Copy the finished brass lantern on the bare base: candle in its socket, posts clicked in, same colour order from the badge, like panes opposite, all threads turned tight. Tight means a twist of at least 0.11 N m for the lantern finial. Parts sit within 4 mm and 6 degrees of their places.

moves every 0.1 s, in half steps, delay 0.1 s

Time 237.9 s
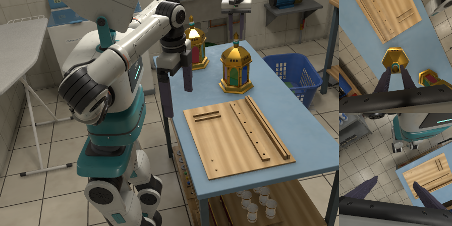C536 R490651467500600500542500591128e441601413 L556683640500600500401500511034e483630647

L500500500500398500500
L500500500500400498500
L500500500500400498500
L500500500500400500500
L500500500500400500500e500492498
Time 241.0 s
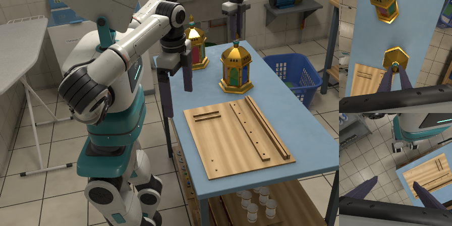C536 R490651467500600500542500591128e441601413 L556683640500600500583500556023e482624645

L500506500500500500495
L500510500500506500500
L500512500500542500500
L500512500500582500500
L500512500500598502500
L500512500500602502500
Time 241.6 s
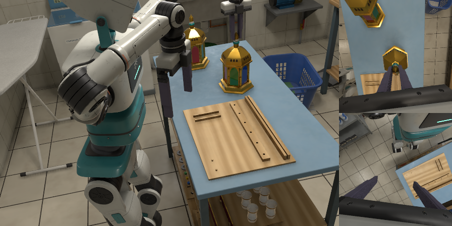C536 R490651467500600500542500591128e441601413 L556683640500600500598500518023e482625646

L500512500500602500500e496504504
L500512500500602500500
L500510500500602502500
L500510500500602502500
L500510500500602502500
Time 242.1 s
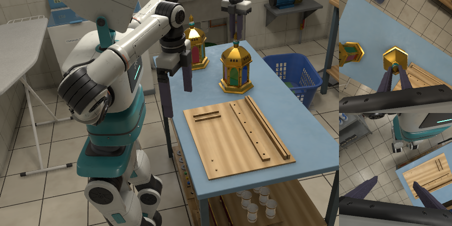C536 R490651467500600500542500591128e441601413 L556683640500600500570500429023e482626646

L500510500500602502500
L500510500500602502500
L500510500500602502500e496504502
L500510500498602500500e498500502
L500510500498602502500
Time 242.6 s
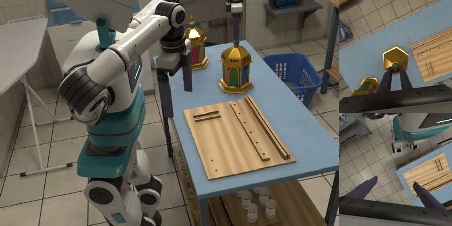C536 R490651467500600500542500591128e441601413 L556683640500600501491501400023e482628647

L500510500500602502500
L500510500500602502500
L500510500500602500500
L500510500500602500500
L500510500500602502500
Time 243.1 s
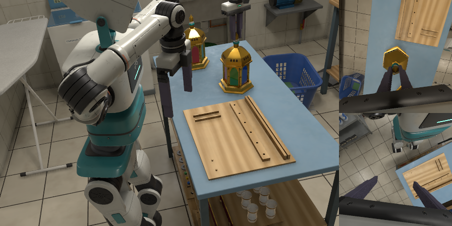C536 R490651467500600500542500591128e441601413 L556683640501600500409501460023e482629647

L500510500500602502500e502500500
L500510500500602502500
L500510500500602502500
L500510500500602502500
L500510500500600502500
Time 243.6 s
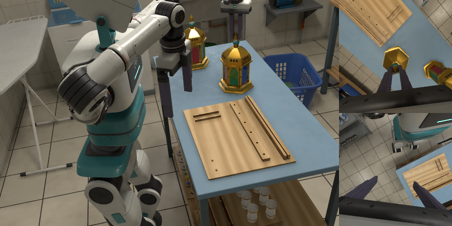C536 R490651467500600500542500591128e441601413 L556683640501600500415500553023e482630647

L500510500500600502500
L500510500500598502500
L500510500500582502500e502498498
L500510500500558502500
L500508500500532502500
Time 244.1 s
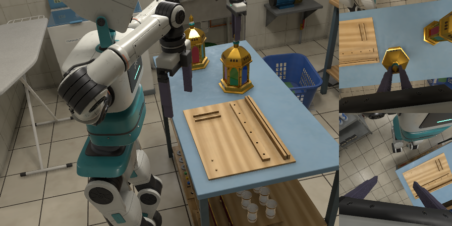C536 R490651467500600500542500591128e441601413 L556683640500600500483500599023e483630647

hold
hold
L500504500500500500504
L500502500500500500511
L500500500
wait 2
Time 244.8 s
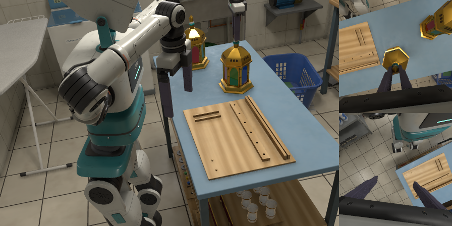C536 R490651467500600500542500591128e441601413 L556683640500600500492500600023e483630647

hold
hold
L500498500500492500500
L500498500500458500500
L500498500500420500500
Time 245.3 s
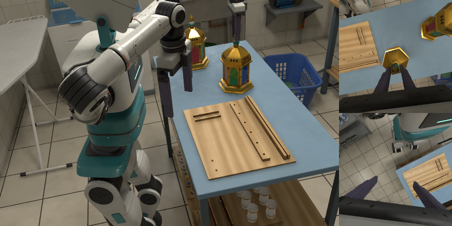C536 R490651467500600500542500591128e441601413 L556683640500600500485500599034e483630647

L500500500500402500500
L500500500500400500500
L500502500500400500500e500490498
L500502500500400500500
L500500500500400500500
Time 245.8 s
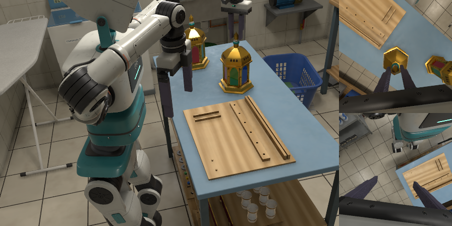C536 R490651467500600500542500591128e441601413 L556683640500600500412500547034e483629647

L500500500500398500500
L500500500500398500500
L500500500500400500500
L500500500500400500500
L500500500500400500500
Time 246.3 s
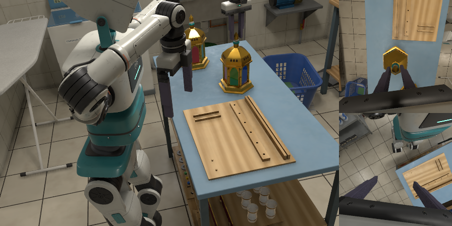C536 R490651467500600500542500591128e441601413 L556683640500600500411500454034e482629647

L500500500500400500500e498490498
L500500500500400500500
L500498500500400500500
L500500500502400500500
L500500500502398500500
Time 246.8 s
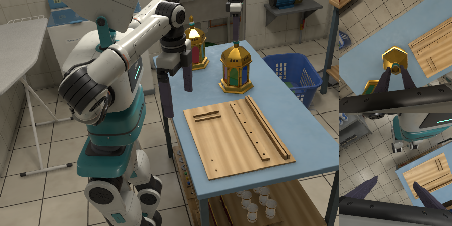C536 R490651467500600500542500591128e441601413 L556683640500600500487500401034e482628646

L500500500500398500500
L500500500500400498500e496492500
L500500500500400500500
L500500498500400500500
L500502500500400500500
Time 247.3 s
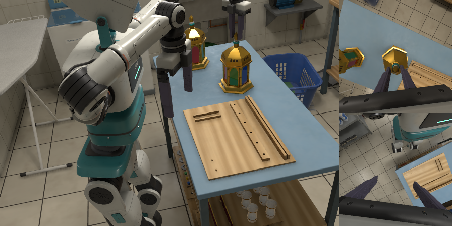C536 R490651467500600500542500591128e441601413 L556683640500600500575500434034e482626646

L500500502500400500500
L500500500500400500500e498488496
L500500500500400500500
L500500500500402500500
L500500500500420500500
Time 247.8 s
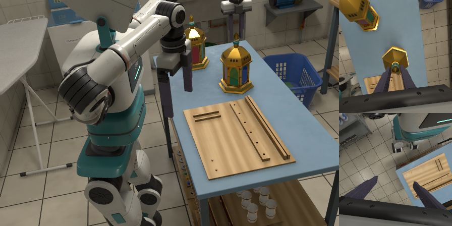C536 R490651467500600500542500591128e441601413 L556683640500600500597500524034e482625646

L500500500500444500500
L500500500500470500500
hold
hold
L500500500500500500493
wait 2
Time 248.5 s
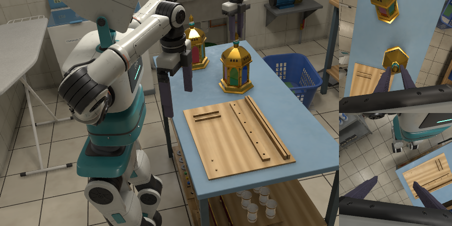C536 R490651467500600500542500591128e441601413 L556683640500600500582500557034e481624646

hold
L498500500500502502493
L498500500500500502493
L500500500500500500493
hold
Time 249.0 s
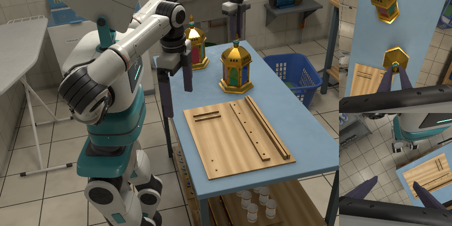C536 R490651467500600500542500591128e441601413 L556683640500600500583500556023e482624645

L500502500500500500493
L500508500500500500504
L500514500500508500500
L500514500500544500500
L500514500500582500500
L500514500500598502500
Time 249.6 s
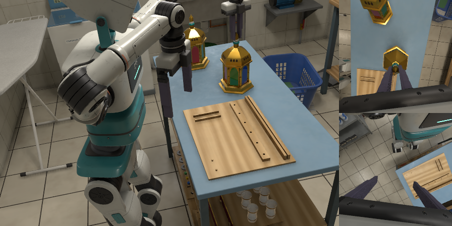C536 R489651467500600500542500591128e441601413 L556683640500600500590500544023e482625646

L500514500500602502500
L500514500500604502500e498504502
L500514500500604502500
L500514500500604502500
L500514500498602502500
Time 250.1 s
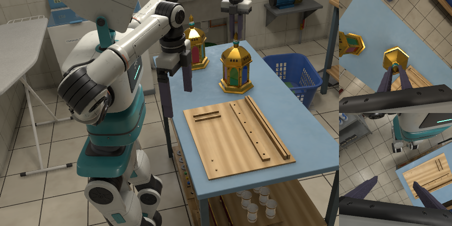C536 R490651467500600500542500591128e441601413 L556683640500600501582500443023e482626646

L500514500498602502500
L500514500500604500500
L500514500500604500500e498504504
L500514500500604502500e500502500
L500514500500604502500
